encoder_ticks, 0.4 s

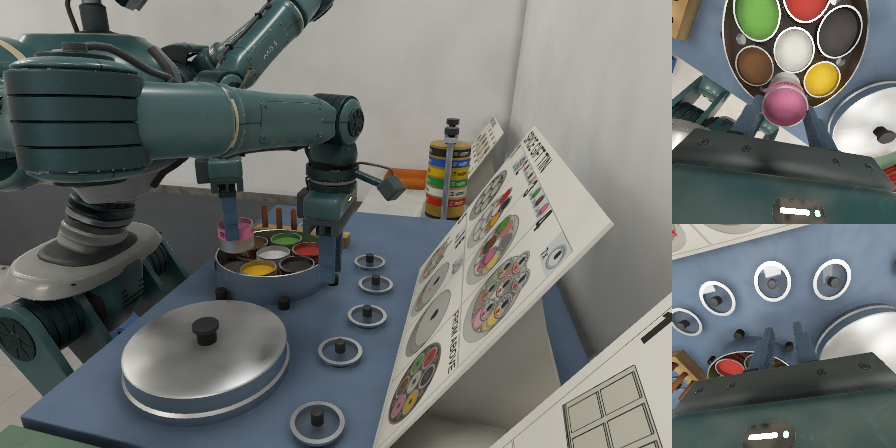R joints 96 30 -98 103 -85 84 -109, 435 -92 79, -2 -1 -100, 1 -100 1, 27. L joints 126 2 -111 123 114 -57 135, 249 -27 102, 0 1 -100, 47 -88 -1, 56. Torso joints 378. Base. Camera 587 -635 365, -24 90 -36, 97 26 0
3140,2390,928,3215,1077,3006,811,27,3478,2067,783,3447,3343,1395,3585,56,378,0,0,2048

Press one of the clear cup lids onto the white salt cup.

3110,2200,924,3006,1075,2989,793,27,3476,2061,776,3450,3334,1409,3611,47,378,0,0,2048
